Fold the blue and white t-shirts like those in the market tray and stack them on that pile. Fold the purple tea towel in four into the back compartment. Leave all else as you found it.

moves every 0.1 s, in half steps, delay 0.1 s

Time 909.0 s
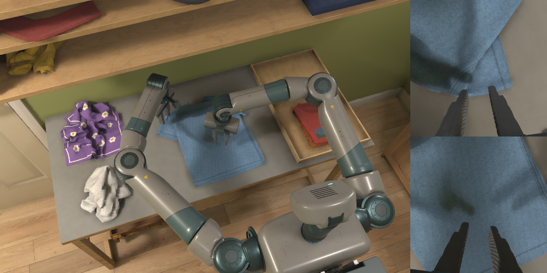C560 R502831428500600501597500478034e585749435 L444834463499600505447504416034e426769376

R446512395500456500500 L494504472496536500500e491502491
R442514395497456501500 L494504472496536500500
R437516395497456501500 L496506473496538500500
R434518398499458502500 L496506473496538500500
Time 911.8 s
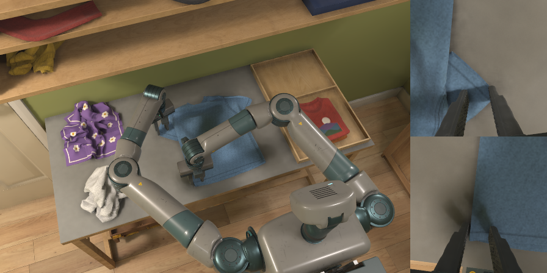C560 R478844394500600500596500529034e556759422 L441844454500600500415500447034e422774371

hold
L503498499
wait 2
R503498499 L503498499
R503500499 L503500499
R503502499 L503502499
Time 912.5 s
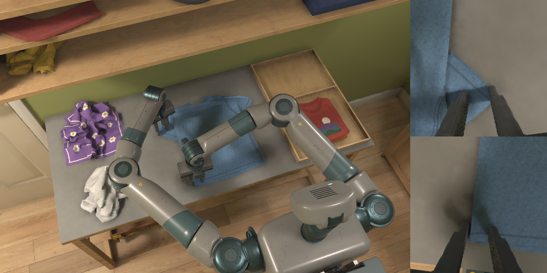C560 R478845394500600500596500529034e556759422 L441845454500600500415500447034e422774371

R503504499 L503504499
R503504499 L503504499
R503504499 L501504498
R503504499500500500493 L501504498500500500493
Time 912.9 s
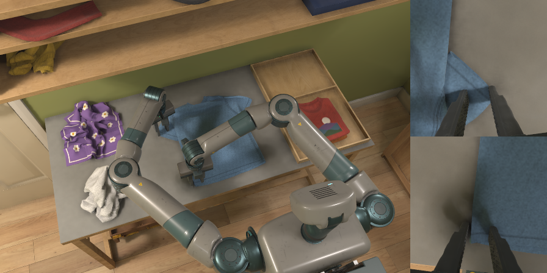C560 R478845394500600500596500529034e556760422 L441845454500600500415500447034e422775371

hold
hold
hold
R501502498499500502493 L503502499500500500493
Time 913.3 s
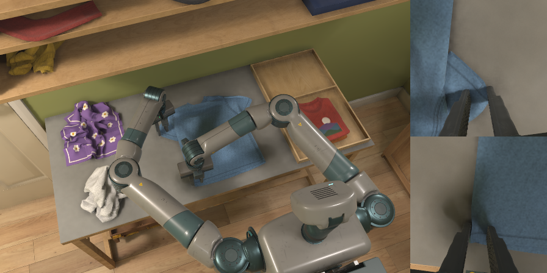C560 R478845394500600500596499529027e556760422 L441845454500600500415500447027e422775371

hold
hold
hold
R501504498500498500493 L503502499500502500493
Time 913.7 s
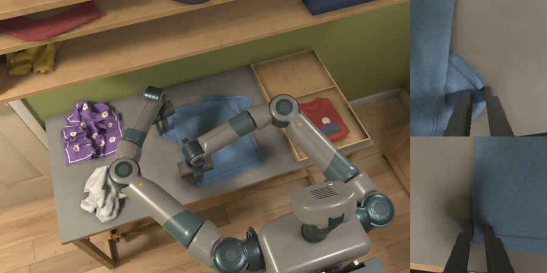C560 R478845394500600500596500529021e556760422 L441845454500600500415500447021e422775371

R501502498
L501502498500500500497
R501502498501500503500
R501502498501500503494 L501502498500500500497
